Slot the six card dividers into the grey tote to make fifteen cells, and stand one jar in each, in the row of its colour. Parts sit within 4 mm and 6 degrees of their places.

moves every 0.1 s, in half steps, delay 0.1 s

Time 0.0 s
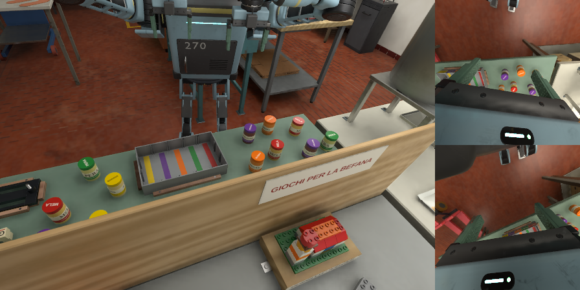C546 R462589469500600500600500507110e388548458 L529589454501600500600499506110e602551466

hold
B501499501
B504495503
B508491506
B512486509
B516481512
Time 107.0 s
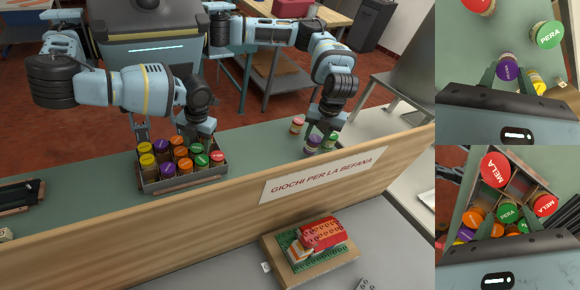C546 R488639382500600500592500460061e415568361 L590635394500600500591500458044e587577471

R450446483 L426424486e495468484
R434454475 L407442483
R422464468 L395460481
R416472470 L389480483
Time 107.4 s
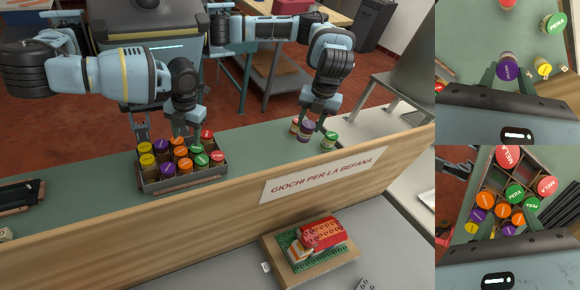C546 R477629377500600500592500460061e401563358 L573621391501600500591499458044e586572465

R415478469e411486494 L386488481e486482450
R413484468e410490500 L386496481e482480443
R415486469e410496503 L388496482e478482439
R415488469e410502507 L388498482e473482436
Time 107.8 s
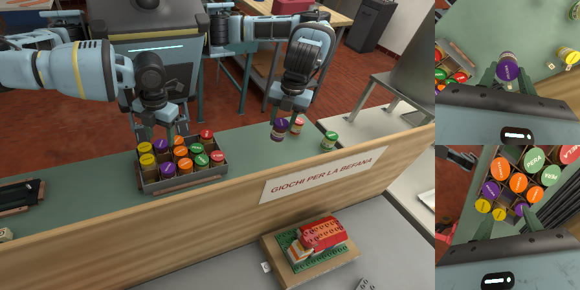C546 R458624371500600500592500460061e381561357 L549619387501600500591499458044e582568453

R416490467e410504512 L388498482e466482431
R414490466e412506517 L388500482e461482428
R415488469e414508523 L389500483e456482425
R415488469e414510527 L388498482502500501500e448482423
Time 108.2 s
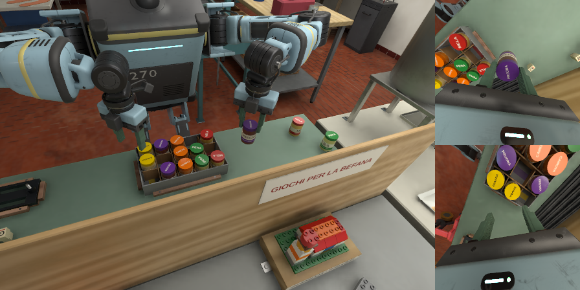C546 R440622364500600500592500460061e361563361 L525619383501600500591499458044e574564438

R413488468e416512531 L388496482e437484426
R413488468e421514535 L389496480e435486425
R413492468e426516538 L388500482e431488430
R415494469e429518540 L389500483e423490435
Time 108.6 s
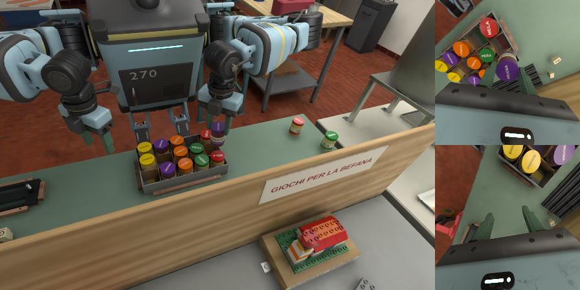C546 R421619357500600500592500460061e343566368 L501618378501600501591499458044e559561422

R418496471e436518541 L389500483e419492439
R424500472 L390504481e414496444
R436506476 L398510483e418498450
R453510482 L415512485
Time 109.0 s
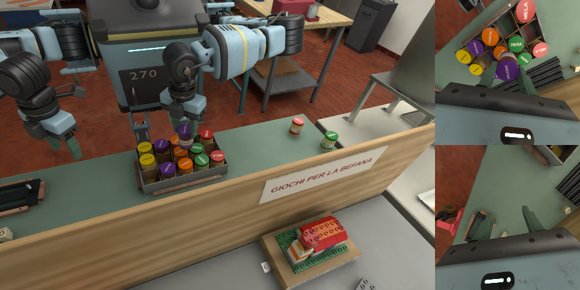C546 R404619351500600500592500460061e331570377 L477619374501600501591499459044e541560410

R472516490 L442518490
R488518496 L469522495
R498516499 L488522498
R502510501 L498514499
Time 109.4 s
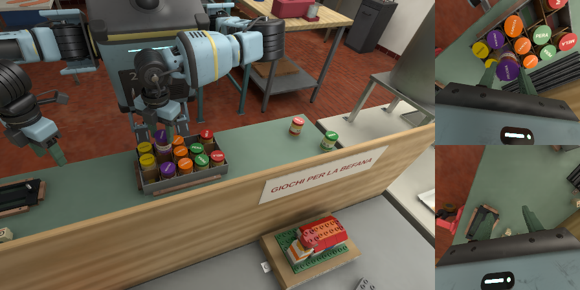C546 R399622349500600500592500460061e329572379 L466624372501600500591499459044e533563406

R500504500 L500506500
R500502500
hold
hold
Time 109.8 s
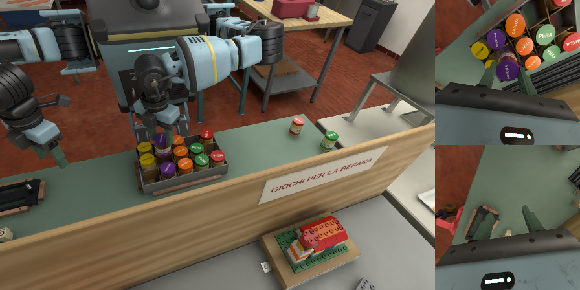C546 R399623349500600500592500460061e328572379 L466625372501600500591499459044e533563405

hold
L499504502500500500506
L499514502
L499530502
L500542500
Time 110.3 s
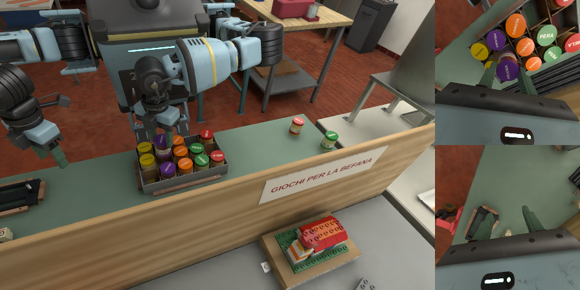C546 R399623349500600500592500460061e329572379 L466629372501600500591499459044e533565405

L500552500e498522495
L500558500499502502500e498524495
L499550502
L502540501
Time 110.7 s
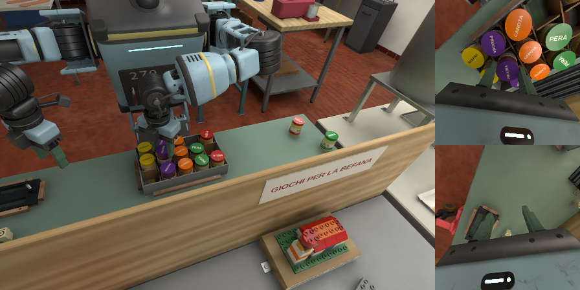C546 R399623349500600500592500460061e329572379 L466641372501600500591499458044e533571404

L500526500
L500518500
hold
hold
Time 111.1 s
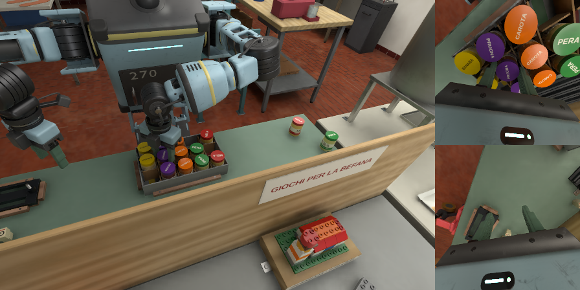C546 R399623349500600500592500460061e329572379 L466644372501600500591499458044e533573403

hold
L502506501502500501516
hold
hold
L501500498
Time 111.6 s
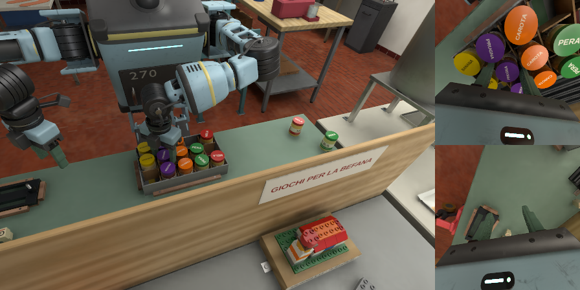C546 R399623349500600500592500460061e329572379 L466645373501600500591500458060e533573403

L500498500
L500488500
L502472501
L506448501
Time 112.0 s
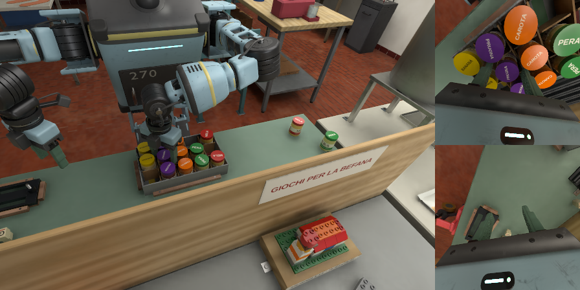C546 R399623349500600500592500460061e329572379 L466643372501600500591500458060e534572404

L515430506
L543428518e538452527
L570436530e566458541
L591454538e583474553
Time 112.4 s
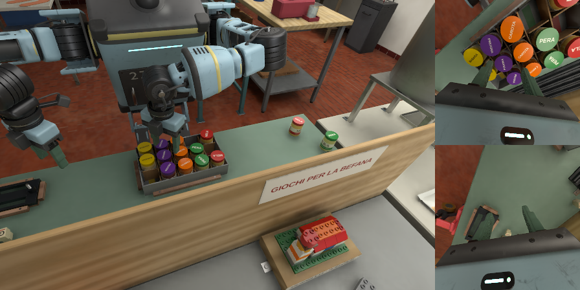C546 R399623349500600500592500460061e329572379 L472629375501600500591500458060e542563410

L600476541500498500500e592490562
L605486541e589494567
L606500544501500498500e586504572
L606504544
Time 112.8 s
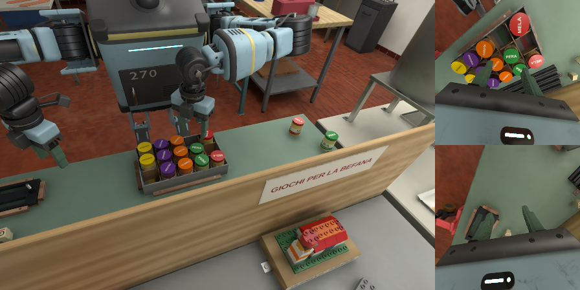C546 R399624349500600500592500460061e329573379 L494624384500600500591500458060e562563424

L607504542
L606508544
L606506544e563516596
L607506542e554516603
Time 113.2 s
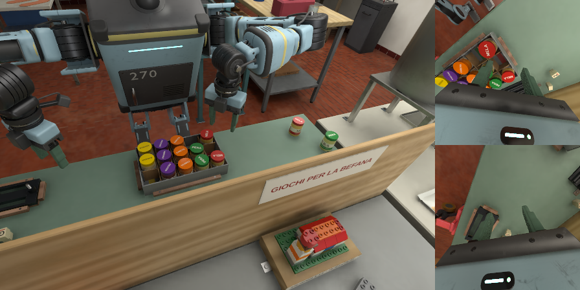C546 R399623349500600500592500460061e329572379 L516625394500600500591500458060e578567444

L607504542e547520604
L606506544e538526604
L606506544e528528605
L606506544e521526599
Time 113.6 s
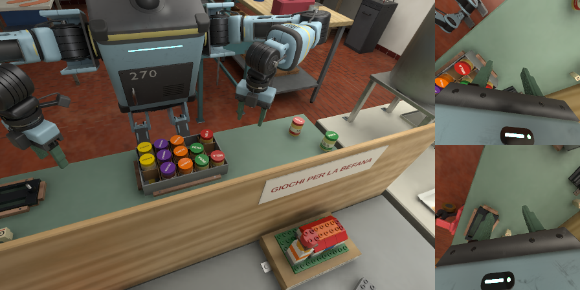C546 R399623349500600500592500460061e329572379 L539627404500600500591500458060e586572467

L607506542
L608508543
L607506542
L604510543
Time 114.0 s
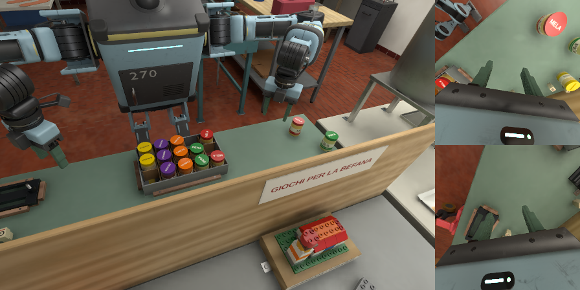C546 R399623349500600500592500460061e329572379 L562628413499600500591501458060e588578487

L600512541499500497500
L589518537
L571522528
L544524516
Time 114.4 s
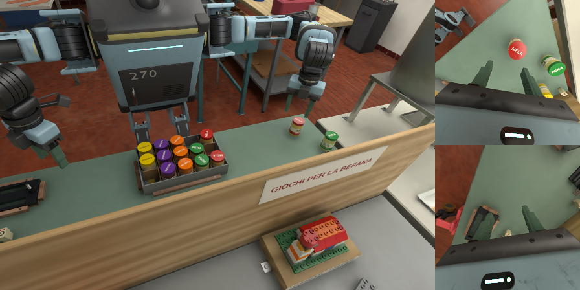C546 R399623349500600500592500460061e329572379 L582631422500600500591500458060e586582499

L521524507
L507520504
L502512501
hold
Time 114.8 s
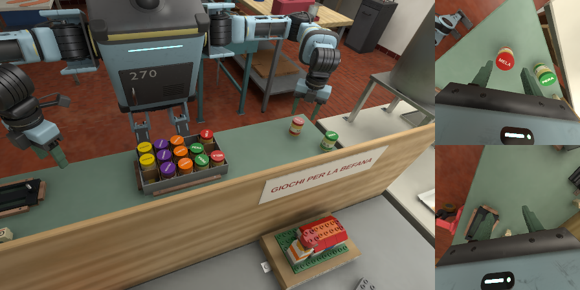C546 R399623349500600500592500460061e329572379 L586636424500600500591500458060e586583500

hold
hold
L495506502
L492514503
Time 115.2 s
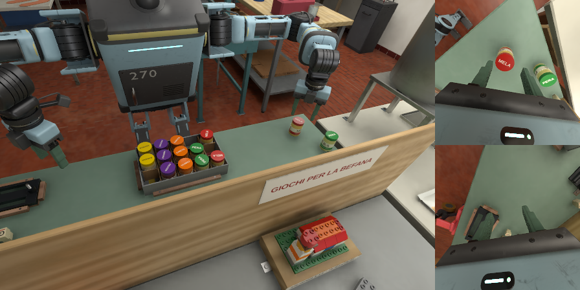C546 R399623349500600500592500460061e329572379 L586637424500600500591500458060e586583500

L494528503
L495538502
L497536501
L499528502
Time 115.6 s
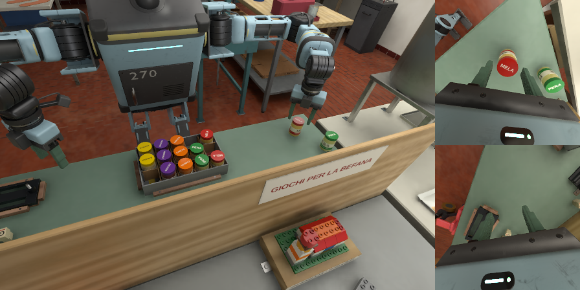C546 R399623349500600500592500460061e329572379 L585644424500600500591500458060e586584501

L500518500
L500510500
hold
hold
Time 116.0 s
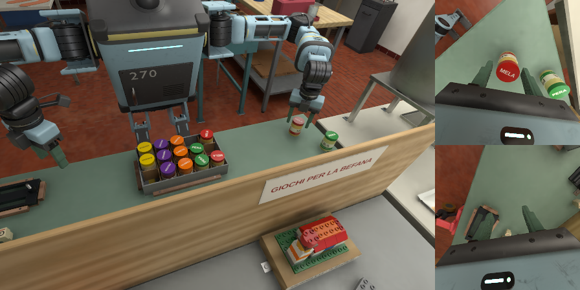C546 R399623349500600500592500460061e329572379 L585646424500600500591500458060e586584500

hold
L500500500500500500460
L500500500500500500460
L500500500500500500460
L500500500500500500460
L500500500500500500490
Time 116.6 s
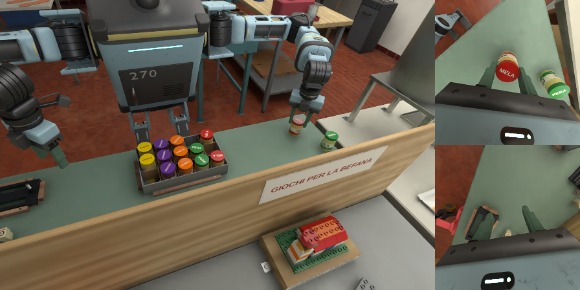C546 R399623349500600500592500460061e329572379 L585646424500600500591500458044e586584500

L500500500500500500490
L500494500500500500490
L500482500
L496460498
L493436496
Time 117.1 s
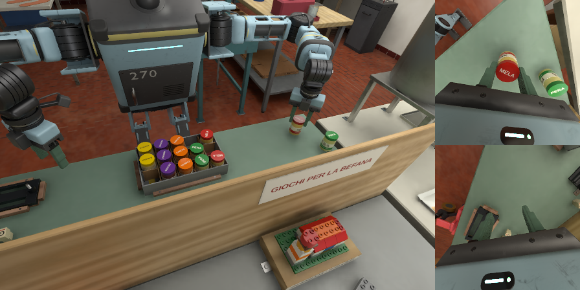C546 R399623349500600500592500460061e329572379 L585642424500600500591500458044e586584501

L478418491
L457412480
Re498500499 L434424470e507472456
Re498500499 L417440461e508466441
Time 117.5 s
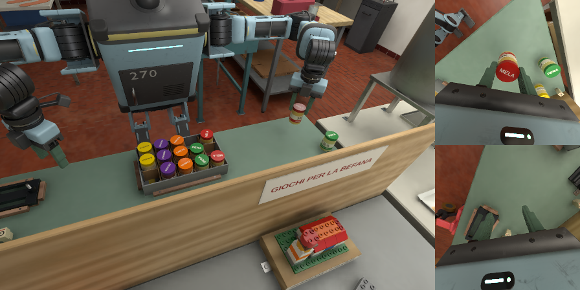C546 R399623349500600500592500460061e329572379 L576625420500600500591500458044e587580495

L403460456
L397480455
L396488452
L396494452
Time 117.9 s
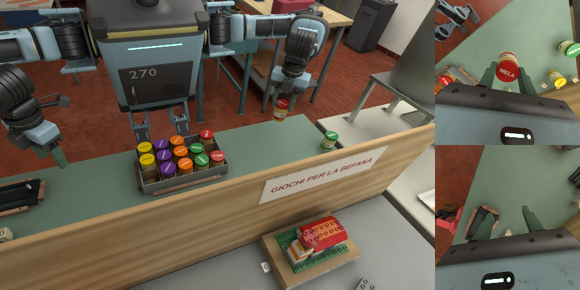C546 R399623349500600500592500460061e329572379 L555619410501600500591499458044e588574478

L398496453
L396496452
L395496454
L397498455502500501500
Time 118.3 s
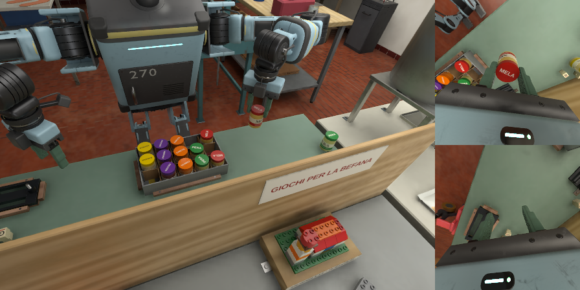C546 R399623349500600500592500460061e329572379 L533618400501600500591499458044e583571457

L396500452
Re498500499 L398502453e441438410
L407508458e440436426
Re501500498 L424510465
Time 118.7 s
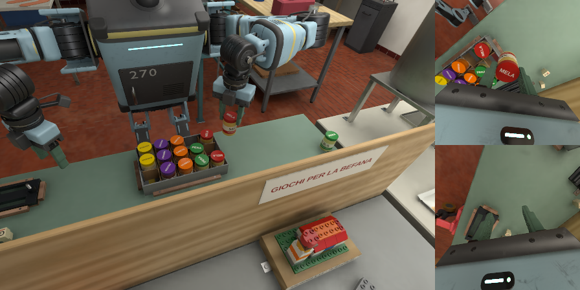C546 R399623349500600500592500460061e329573378 L512619390501600501591499458044e571561436

L447518477
L472518485
L488524496
L496514498
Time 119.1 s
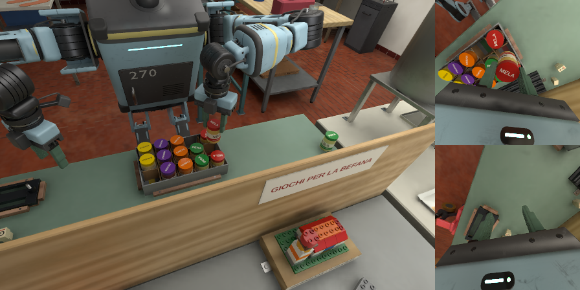C546 R399623349500600500592500460061e329572379 L504624386501600501591499458044e566562429

L500506500
hold
hold
hold
L497504501500500500506
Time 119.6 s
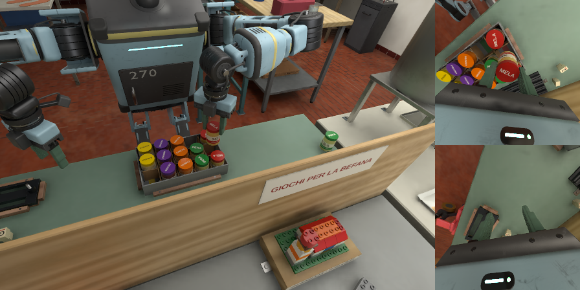C546 R399623349500600500592500460061e329572379 L504625386501600501591499458044e566563429

L496514503
L496532503
L500546500499500502500
L500556500
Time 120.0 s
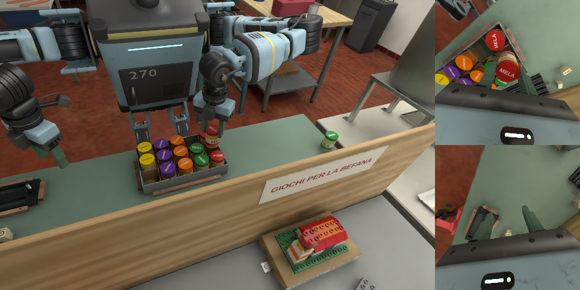C546 R399623349500600500592500460061e329572379 L503631387501600500591499458045e566566428

L502560501
L500552500
L500542500
L500528500
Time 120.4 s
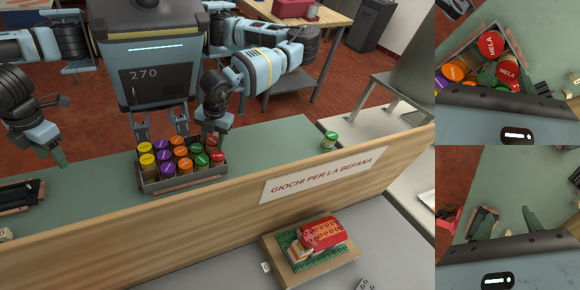C546 R399623349500600500592500460061e329572379 L503643387501600500591500458045e567573426

L500518500
hold
hold
hold
L500502500500500500516
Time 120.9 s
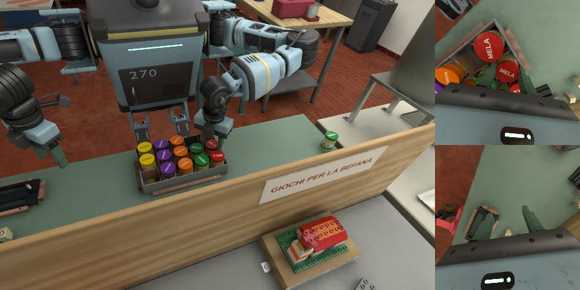C546 R399623349500600500592500460061e329572379 L503645387501600500591499458045e566574426

hold
hold
hold
L500494500
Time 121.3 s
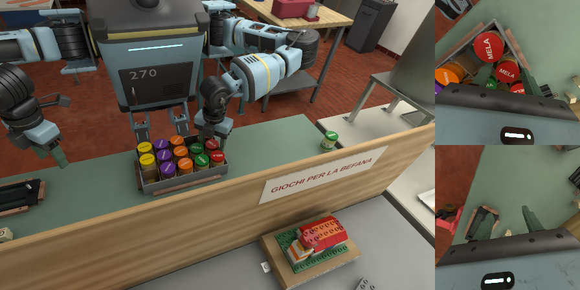C546 R399623349500600500592500460061e329572379 L503645387501600500591499458061e566574426

L500482500
L504464500e500476504
Re500498500 L512444499e504462513
L531436496e518466530
